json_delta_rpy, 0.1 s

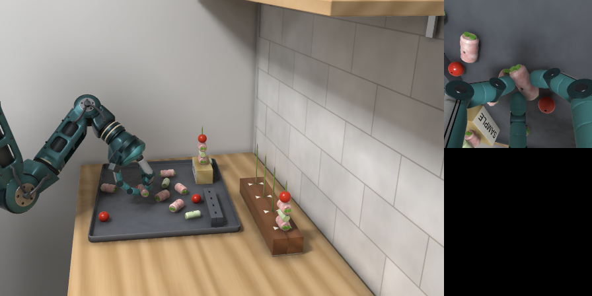R 428 166 60, 37 6 -93, -59 78 -19, 16, tips 0 -13 150, 20 12 153, -11 7 150. Base. Camera 355 -980 587, 22 91 -35, 97 -24 1

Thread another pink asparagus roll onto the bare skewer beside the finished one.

{"arm": {"position": {"x": 16.3, "y": -9.8, "z": 22.0}, "rotation": {"roll": 0.0, "pitch": 0.0, "yaw": -0.7}, "grip": 0.00}}
